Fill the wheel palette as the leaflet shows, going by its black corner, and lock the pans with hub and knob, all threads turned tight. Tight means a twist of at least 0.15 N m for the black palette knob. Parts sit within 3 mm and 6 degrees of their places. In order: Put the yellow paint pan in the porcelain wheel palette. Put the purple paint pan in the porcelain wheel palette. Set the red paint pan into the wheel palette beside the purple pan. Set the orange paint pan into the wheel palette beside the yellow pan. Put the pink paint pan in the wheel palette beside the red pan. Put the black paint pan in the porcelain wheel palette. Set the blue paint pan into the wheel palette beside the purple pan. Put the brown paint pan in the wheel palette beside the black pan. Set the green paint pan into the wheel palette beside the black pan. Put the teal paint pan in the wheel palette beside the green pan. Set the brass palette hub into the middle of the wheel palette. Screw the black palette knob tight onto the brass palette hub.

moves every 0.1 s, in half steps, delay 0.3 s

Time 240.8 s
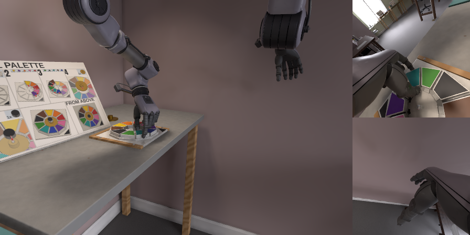C515 R618512484514599491569496572096t515488623i526605624m505606625r484606622l460602603e568478394 L473565438491599494436499577029t515484624i523427626m505455563r488457556l472460551e443467404

L500500500t501500500i500499500
L500498500t500501500i500498500
L500486500t501505500i501493500m500500501r500501501l500500501
L498470500i501492500m500501505r500502505l500501504
L495458503t500503500i500495500m500500506r500503506l500501504
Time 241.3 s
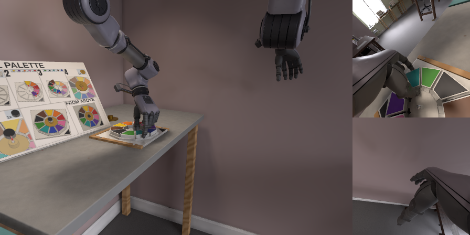C515 R618512484514599491569496572096t515488623i526605624m505606625r484606622l460602603e568478394 L473565438491599494436499577031t514486624i523425625m505455563r488457556l472460551e443467404

L492452511500502500500t500499500m500500506r500502506l500501505
L478460531500506498500m500500506r500501505l500501504
L460476554501510496500m500501505r500500504l500501504
L441488581501516496500
L428496599503520496500
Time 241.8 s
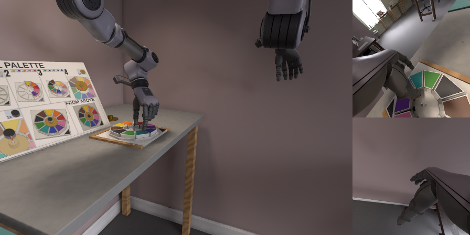C515 R618512484514599491569496572096t515488623i526605624m505606625r484606622l460602603e568478394 L472555440492600495437499577038t515490624i524418626m505456570r489460563l473461556e436464403

L423500604503520496500
L421500604501520496500
L420500606501520494500
L420500610503520494500
L420500608503520496500
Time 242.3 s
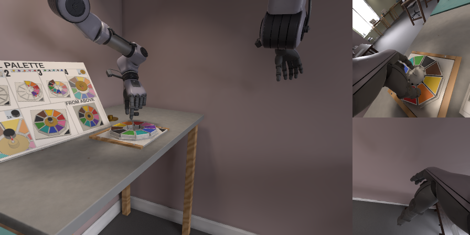C515 R618512484514599491569496572096t515488623i526605624m505606625r484606622l460602603e568478394 L454553463494600497450500587037t515489624i524418626m505456574r489460566l473462559e419462429

L423502600503520496500
L433508590501518496500
L442516577500516498500
L463526548502510500500
L484532522502506500500
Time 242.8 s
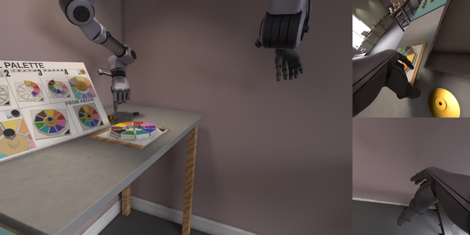C515 R618512484514599491569496572096t515488623i526605624m505606625r484606622l460602603e568478393 L432553492499600499467500594037t515489624i524418626m505456574r489460566l473462559e418461454

L495528505
L500518502
L500508500
hold
hold
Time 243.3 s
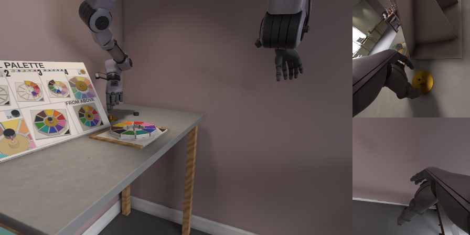C515 R618512484514599491569496572096t515488623i526605624m505606625r484606622l460602603e568478394 L425560502501600500474501596037t515489624i524418626m505456574r489460566l473462559e428464463

hold
L500518498t500498500i500504500
L499532496t500494500i499507500
L502530498t500491500i499510500
L500522500t500490500i499510500
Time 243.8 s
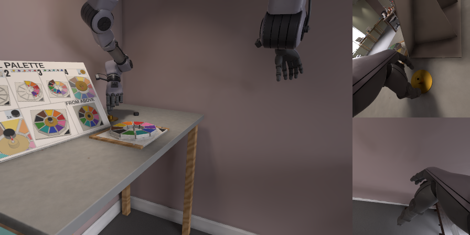C515 R618512484514599491569496572096t515488623i526605624m505606625r484606622l460602603e568478394 L425561502500600500474500596037t515489624i524418626m505456574r489460566l473462559e429465464

L500516500t500491500i499510500
L500510498t500491500i499511500
Lt500490500i499505500
Lt500491500i499506500
Lt501499499i500504498
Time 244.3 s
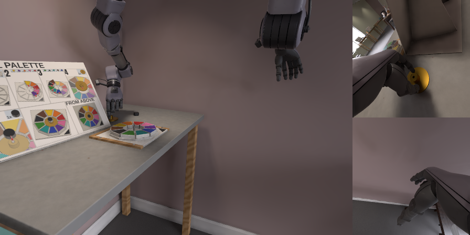C515 R618512484514599491569496572096t515488623i526605624m505606625r484606622l460602603e568478394 L425568501500600500474500596017t515477624i522433626m505456574r489460566l473462559e436467468

Lt501495497i499511496m500500498r500500498l500500498
Lt502488496i499516494m500500497r500500497
Lt502486496m500500497r500500497l500500497
Lt502485496i499514495m500500497r500500497
Lt502485496i499515495m500500497r500500497l500500498
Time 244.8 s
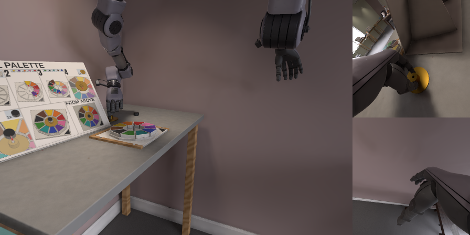C515 R618512484514599491569496572096t515488623i526605624m505606625r484606622l460602603e568478394 L426568501500600500474500596009t515472624i522439625m505456573r489460565l473462558e436467468

Lm500500497r500500497l500500498
Lt503485496m500500497r500499497l500500498
hold
L500498500m500500497r500499497l500499498
L500484500
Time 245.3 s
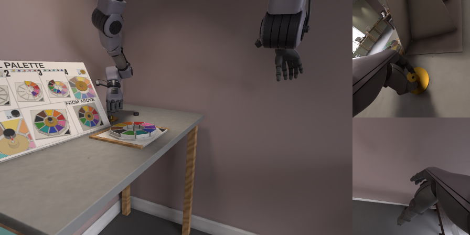C515 R618512484514599491569496572096t515488623i526605624m505606625r484606622l460602603e568478394 L425568501500600500474500596008t513471624i522440625m505456568r489460560l473462555e436467468

L498466500
L498446498m500499498r500499499l500499498
L505436493
L523446472
L540468448
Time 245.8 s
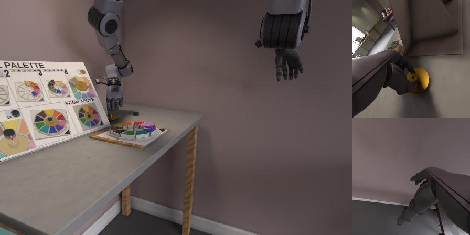C515 R618512484514599491569496572096t515488623i526605624m505606625r484606622l460602603e568478394 L425563501500600500474500596008t514471624i522440625m505456564r488458556l473461552e428465462

L561486421
L571496407
L579500398
L579500400
L579498398
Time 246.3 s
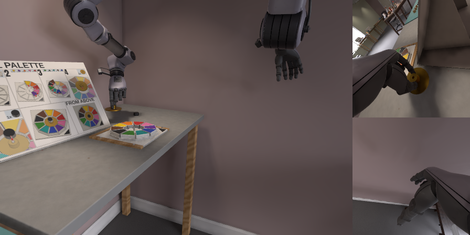C515 R618512484514599491569496572096t515488623i526605624m505606625r484606622l460602603e568478394 L436553488500600500474500597008t513471624i522440625m505455563r488458556l472460551e417461445

L577500400
L568502413t505485495r500499500
L559504429
L539508452
L519512475
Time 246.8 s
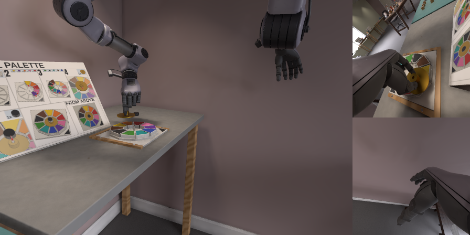C515 R618512484514599491569496572096t515488623i526605624m505606625r484606622l460602603e568478394 L457553460500600500474500596008t514471624i522440625m505455563r488458556l472460551e428466419

L505510493
hold
L500500500
L498500500
hold
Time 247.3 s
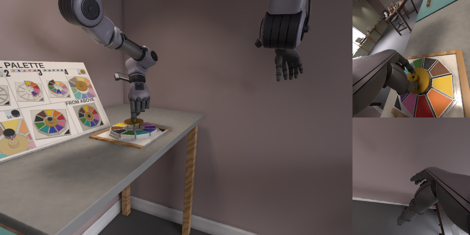C515 R618512484514599491569496572096t515488623i526605624m505606625r484606622l460602603e568478394 L464555451500600500474500596008t515471623i522440625m505455563r488457556l472460551e435468412

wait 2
L500502498
L499506496
L499506496
L500506500
L502506502
L502508500t503486497i499516494
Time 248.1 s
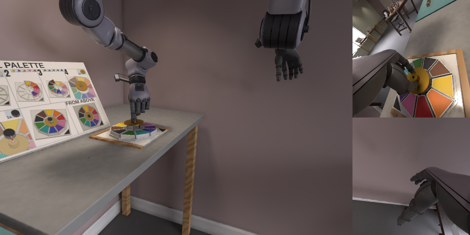C515 R618512484514599491569496572096t515488623i526605624m505606625r484606622l460602603e568478394 L464557451500600500474500596008t515471623i522440625m505455563r488457556l472460551e436468412

L502512500
L502498500
Lt502486496
hold
hold
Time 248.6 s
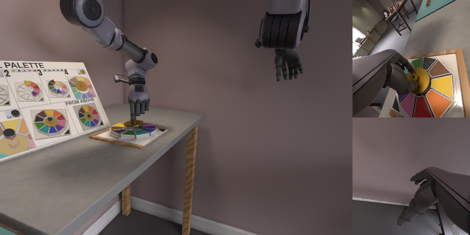C515 R618512484514599491569496572096t515488623i526605624m505606625r484606622l460602603e568478394 L464557451500600500474500596008t515471624i522440625m505455563r488457556l472460551e436468412

hold
hold
hold
hold
hold
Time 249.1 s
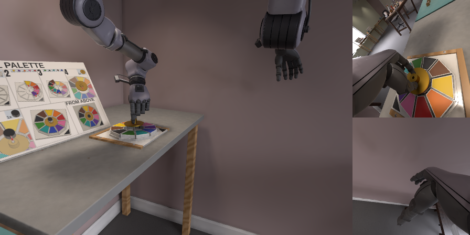C515 R618512484514599491569496572096t515488623i526605624m505606625r484606622l460602603e568478394 L464557451500600500474500596008t514471624i522440625m505455563r488457556l472460551e436468412

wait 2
L500500500
L500502500
L500504500t504485495i499515494
L500504500
L500504500
L500504500
L500504500
L500504500
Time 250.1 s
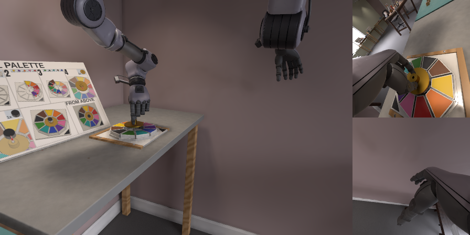C515 R618512484514599491569496572096t515488623i526605624m505606625r484606622l460602603e568478394 L464558451500600500474500596008t514471623i522440625m505455563r488457556l472460551e437468413

L500504500
L498504500
L498504500
L500504500
L500504500
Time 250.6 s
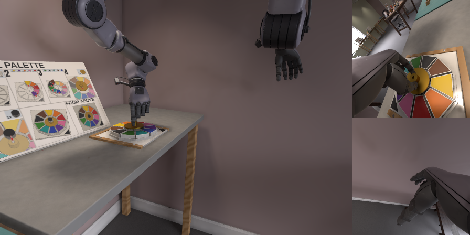C515 R618512484514599491569496572096t515488623i526605624m505606625r484606622l460602603e568478394 L464560451500600500474500596008t514471623i522440625m505455563r488457556l472460551e437469413

L500504500
hold
L500504500
L500504500t505485496
L500504500
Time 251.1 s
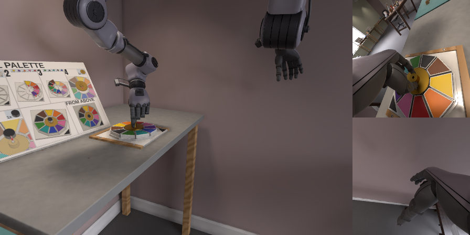C515 R618512484514599491569496572096t515488623i526605624m505606625r484606622l460602603e568478394 L464561451500600500474500596008t514471623i522440625m505455563r488457556l472460551e438469413

L500504500
L498504500
L498504500
L498504502
L498504500
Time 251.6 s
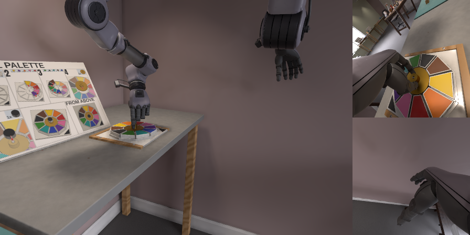C515 R618512484514599491569496572096t515488623i526605624m505606625r484606622l460602603e568478394 L464562451500600500474500596009t515471624i522440625m505455563r488457556l472460551e439470414

L498504500
L498504500
L498504500
hold
L498502500
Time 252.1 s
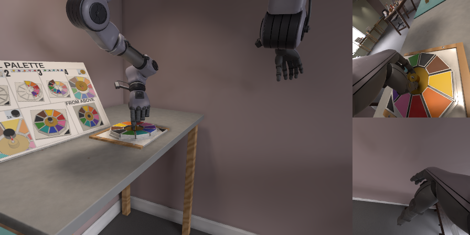C515 R618512484514599491569496572096t515488623i526605624m505606625r484606622l460602603e568478394 L464564451500600500474500596009t515471624i522440625m505455563r488457556l472460551e439470414

L498504500
L498506500
hold
L498504500
L498502500
L498500500
L496500499
L498498502
hold
L498500502
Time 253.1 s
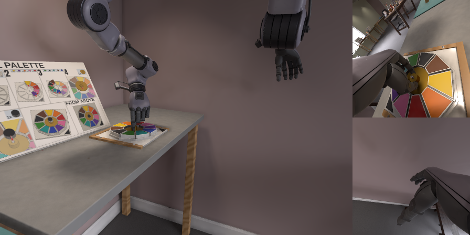C515 R618512484514599491569496572096t515488623i526605624m505606625r484606622l460602603e568478394 L464564451500600500474500596009t515471624i522440625m505455563r488457556l472460551e439470414

L498502502
L498504502
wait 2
L500500502
L502500502
L502500500
L500498498
hold
L500500498
L500502500
L500504500
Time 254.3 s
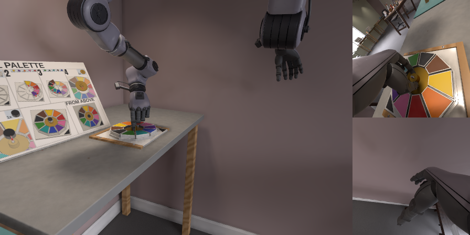C515 R618512484514599491569496572096t515488623i526605624m505606625r484606622l460602603e568478394 L464564451500600500474500596009t515471624i522440625m505455563r488457556l472460551e440470414

hold
L500504498
hold
L496500497
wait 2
L494498499
L494500499
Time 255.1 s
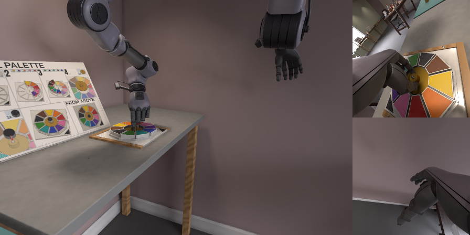C515 R618512484514599491569496572096t515488623i526605624m505606625r484606622l460602603e568478394 L464564451500600500474500596009t515472624i522440625m505455563r488457556l472460551e439470414

L494502499
L496504499
hold
L498506500
hold
L498504498
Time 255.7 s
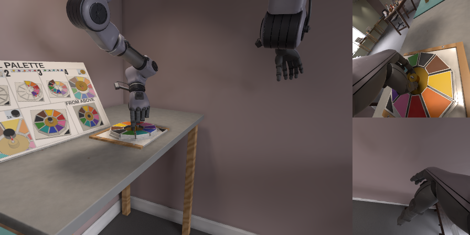C515 R618512484514599491569496572096t515488623i526605624m505606625r484606622l460602603e568478394 L464564451500600500474500596009t514471624i522440625m505455563r488457556l472460551e439470414

hold
L496500501
L495500503
hold
L495498503
L497498504
L500500502
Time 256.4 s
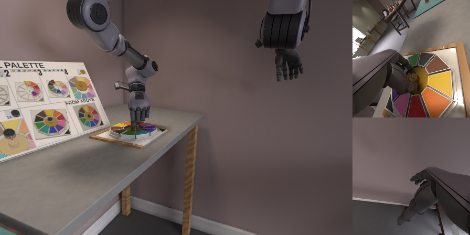C515 R618512484514599491569496572096t515488623i526605624m505606625r484606622l460602603e568478394 L464564451501600500473500596008t515471624i522440625m505455563r488457556l472460551e439470415

L500502502
L498504502
hold
L500506502
L499504504
L501502504
L501500504
L503498505
L503498505
L504500503
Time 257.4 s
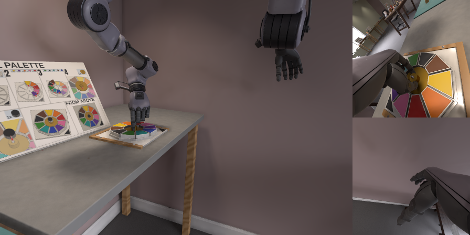C515 R618512484514599491569496572096t515488623i526605624m505606625r484606622l460602603e568478394 L464564451500600500474500596008t515471624i522440625m505455563r488457556l472460551e440470415

L502502502
L502504502
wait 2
L504502501
L504500499
L502500498
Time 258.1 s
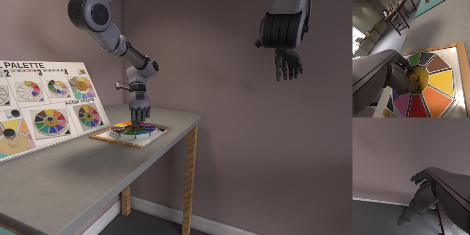C515 R618512484514599491569496572096t515488623i526605624m505606625r484606622l460602603e568478394 L465564451500600500474500596009t516471624i522440625m505455563r488457556l472460551e440471415

L503498496
L501498494
L501500496
L501504496t502484495i499514494
hold
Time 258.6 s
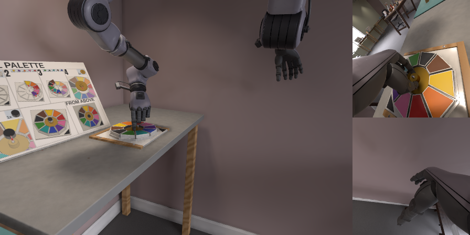C515 R618512484514599491569496572096t515488623i526605624m505606625r484606622l460602603e568478394 L465564451500600500474500596009t516472624i522440625m505455563r488457556l472460551e440470414

L503506496
L501504496
L499502494
L499500494
hold
L497498493
hold
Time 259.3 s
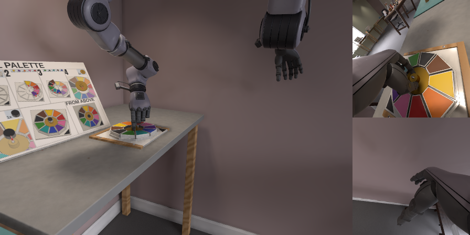C515 R618512484514599491569496572096t515488623i526605624m505606625r484606622l460602603e568478394 L465564450500600500474500596009t515472624i522441625m505455563r488457556l472460551e440470414

L499502496
L498504498
L498504498
L498506498
hold
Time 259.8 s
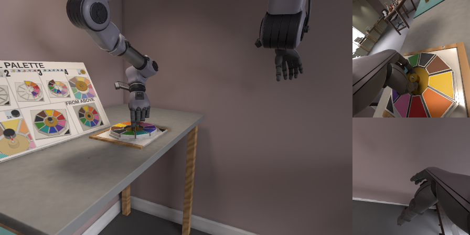C515 R618512484514599491569496572096t515488623i526605624m505606625r484606622l460602603e568478394 L465564450500600500474500596009t514472624i522441625m505455563r488457556l472460551e440470414

L494504497
L496502497
L498502500
hold
L500504500
hold
L498504500
L494502501
hold
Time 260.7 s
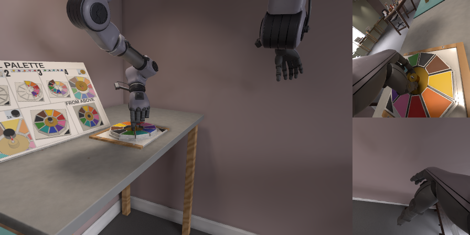C515 R618512484514599491569496572096t515488623i526605624m505606625r484606622l460602603e568478394 L464564450500600500474500596008t514471623i522440625m505455563r488457556l472460551e440470414

L494500501
L495498503
L493500505
L493498505
L495496503
L498498502
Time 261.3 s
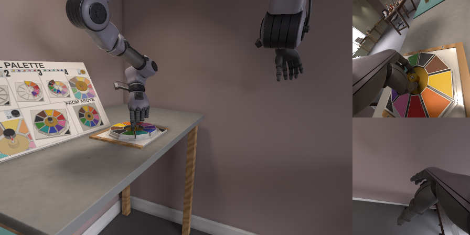C515 R618512484514599491569496572096t515488623i526605624m505606625r484606622l460602603e568478394 L464564451501600500473500596008t514471623i522440625m505455563r488457556l472460551e439470415

L498502502
L498504502
L498504502
L498506502
hold
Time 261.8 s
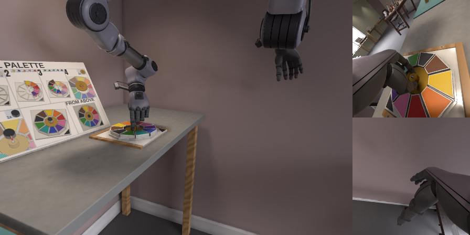C515 R618512484514599491569496572096t515488623i526605624m505606625r484606622l460602603e568478394 L464564451501600500473500596008t514470623i522439625m505455563r488457556l472460551e439470415

L497502506
hold
L499500506t506485496i499515495
L499498508
L499500504
hold
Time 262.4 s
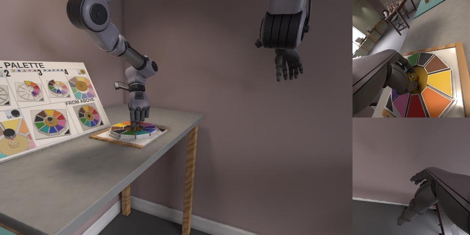C515 R618512484514599491569496572096t515488623i526605624m505606625r484606622l460602603e568478394 L464564451500600499473501596008t514470623i522439625m505455563r488457556l472460551e439470415

L498502500
L498504500
hold
L498504502
L502502502
hold
L502500500t503486495
L504498499
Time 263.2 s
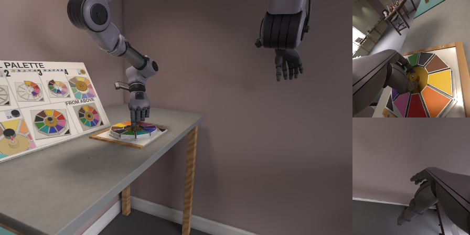C515 R618512484514599491569496572096t515488623i526605624m505606625r484606622l460602603e568478394 L464564451500600499474501596008t516470624i522438625m505455563r488457556l472460551e440470415

hold
L502502500
L502504502
L502504502
L502504500
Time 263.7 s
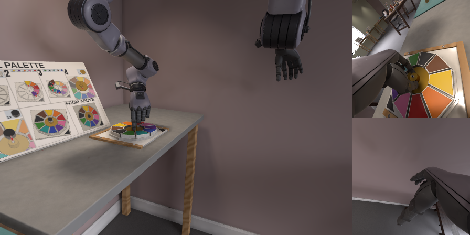C515 R618512484514599491569496572096t515488623i526605624m505606625r484606622l460602603e568478394 L465564451500600500474500596008t516470623i522439625m505455563r488457556l472460551e440471415

L504502499
L504500499
L502500498
L503498496
L503498494
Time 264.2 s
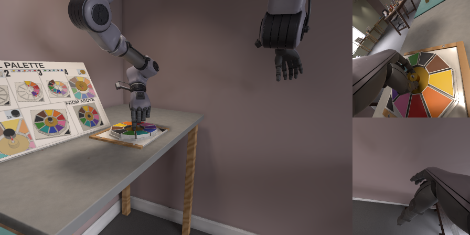C515 R618512484514599491569496572096t515488623i526605624m505606625r484606622l460602603e568478394 L465564451500600500474500596008t516471623i522439625m505455563r488457556l472460551e440471415

L503500496
L502502498t502484496
L502504498
L502506498
hold
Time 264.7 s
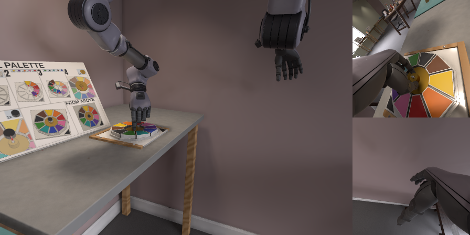C515 R618512484514599491569496572096t515488623i526605624m505606625r484606622l460602603e568478394 L465564451500600500474500596009t516471624i522440625m505455563r488457556l472460551e441471414

L500504498
L499500496
hold
L499500496
L497498493
L495500495
L496502497t503483494i499513495
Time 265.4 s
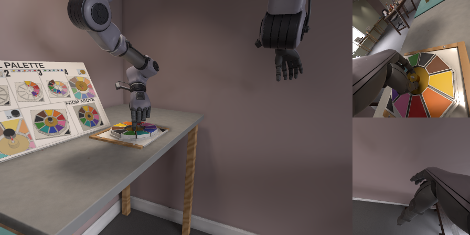C515 R618512484514599491569496572096t515488623i526605624m505606625r484606622l460602603e568478394 L465564450500600500474500596009t515472624i522440625m505455563r488457556l472460551e440470414

L498502498
L498504498
hold
L498504500
L498502500
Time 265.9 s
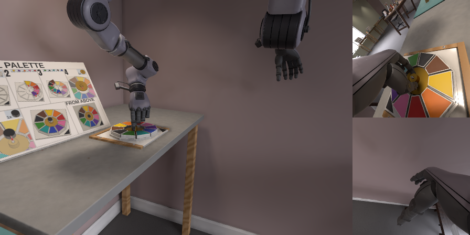C515 R618512484514599491569496572096t515488623i526605624m505606625r484606622l460602603e568478394 L465564450500600500474500596009t514472623i522441625m505455563r488457556l472460551e440470414

L496500499
hold
L496498499
L494498499
hold
L496502499
